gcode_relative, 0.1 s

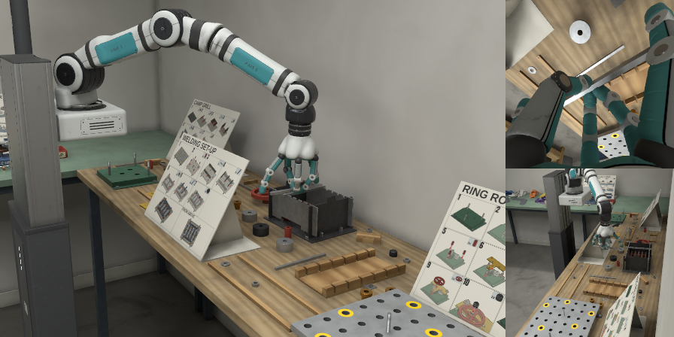R 468 -564 196, 0 4 -100, 2 -100 -4, 4, tips 0 -9 146, 90 -29 145, 6 9 146, -6 9 146, -89 -29 145. Base. Camera -389 -1731 654, 50 82 -27, 85 -52 1

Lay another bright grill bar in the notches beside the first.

G91 G1 X15.3 Y17.4 Z-3.0 A0.3 B-0.1 C0.0 S7.9
